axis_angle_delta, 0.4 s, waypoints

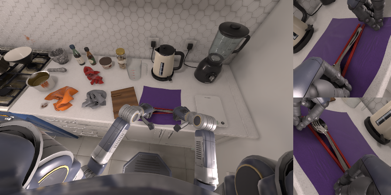R 375 -148 448, -1 -1 -100, 89 46 -1, 0, tips 14 45 125, 22 51 126, 4 48 126, -12 47 122, -28 49 110. L 374 29 448, -2 1 -100, -84 54 2, 0, tips 16 -46 125, 25 -52 126, 5 -47 125, -10 -40 65, -21 -39 59. Base. Head 6 57. Camera 101 7 1096, 54 5 -84, 10 -100 0

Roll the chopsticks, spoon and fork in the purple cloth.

right position: -0.6 -0.3 -0.2; rotation: -0.09 0.99 0.05 0.3; thumb: 0.4 3.1 -1.5; index: -0.3 -1.8 -0.8; middle: 0.1 -0.9 -0.5; ring: 0.0 0.0 0.0; little: 0.0 0.1 0.0
left position: -0.7 -0.2 -0.4; rotation: 0.80 0.60 -0.08 0.3; thumb: 0.2 -2.9 -1.5; index: -0.6 1.7 -0.7; middle: -0.1 1.4 -0.8; ring: 0.0 0.0 -0.4; little: 0.1 -0.1 -0.4
base: 0.0 0.0 0.0
